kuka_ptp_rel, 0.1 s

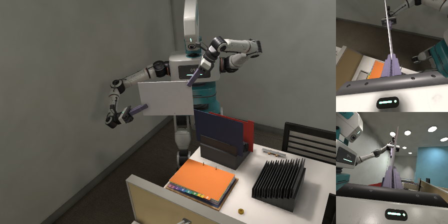R joints 62 68 -82 74 22 90 67, 466 -274 1137, 6 90 43, 100 -6 1, 3. L joints 127 22 -99 67 -34 81 -44, 482 -12 1268, -3 -61 -79, -100 6 0, 3. Torso joints 370. Base. Camera 1846 84 1891, -86 -14 -50, -11 99 -11

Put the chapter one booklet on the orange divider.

R: GRIP(0.0)
L: GRIP(19.9)
